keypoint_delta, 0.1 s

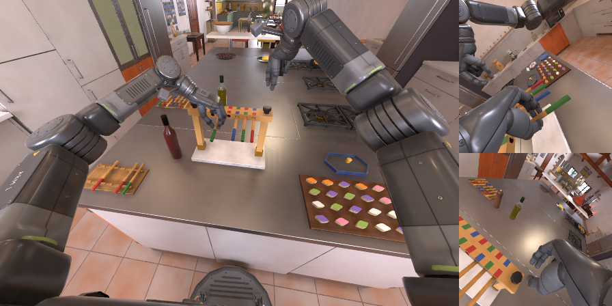R 154 220 572, 0 100 0, 1 0 100, 20, tips 15 29 124, 24 64 125, 7 65 126, -10 40 66, -21 39 60. L -51 330 474, 19 98 -1, -97 19 12, 7, tips 15 -36 124, 24 -58 125, 6 -58 125, -10 -42 56, -22 -42 51. Base. Head 4 45. Camera 604, 0 71 70, 100 0 0

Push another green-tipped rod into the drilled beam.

R500500499500499505500499496t500500500i500500500m500500500r500500500l500499500 L499511503507499501493502502t501487495i499505498m500505497r500500500l501501501 B500500500 E499500
